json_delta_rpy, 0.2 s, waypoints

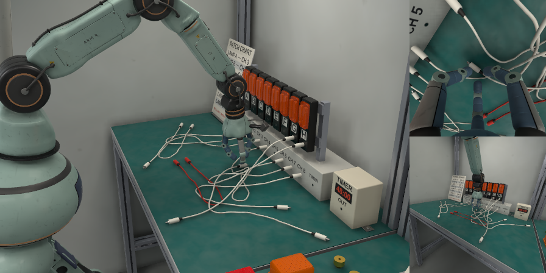R 577 43 47, 15 5 -99, -95 -28 -16, 25, tips 0 -20 147, 18 10 147, -18 11 147. Base. Camera 23 -1136 681, 32 86 -40, 94 -35 -2

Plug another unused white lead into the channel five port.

{"arm": {"position": {"x": -5.2, "y": -2.3, "z": 8.0}, "grip": 0.17, "thumb": {"thumb_x": 0.0, "thumb_y": -0.1, "thumb_z": 0.1}, "index": {"index_x": -0.3, "index_y": -0.3, "index_z": 0.0}, "middle": {"middle_x": 0.5, "middle_y": -0.4, "middle_z": -0.9}}, "base": {"forward": 0.1, "left": 0.0, "turn_left": 0.0}}
